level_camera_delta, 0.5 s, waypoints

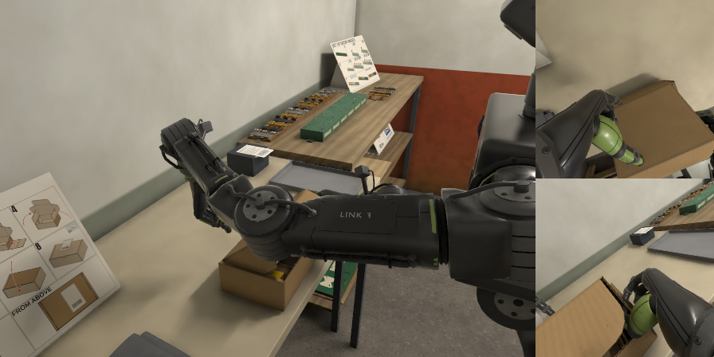R 78 541 873, -87 47 -15, -17 -1 98, 0, tips 19 34 108, 20 49 106, 7 45 63, -10 43 56, -22 41 51. L -70 474 774, 81 59 -6, 56 -79 -26, 72, tips 15 12 123, 15 -106 124, 7 -44 74, -10 -41 66, -21 -39 59. Base. Camera 638, -1 44 90, 100 2 0

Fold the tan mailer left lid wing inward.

R500500500500499500500t499518485i500494500m500500501r500500500l500500500 L520545530495511505499t500500500i500500500m500500500r500500500l500500500 B500500500
